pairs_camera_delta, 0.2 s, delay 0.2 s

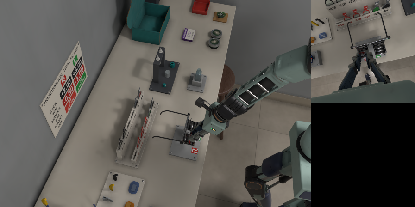R 151 123 1296, -40 46 79, 27 -77 58, 17. Camera 1247, 0 -59 -80

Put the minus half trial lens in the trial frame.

position x=+0 y=+0 z=+0 grip=+16
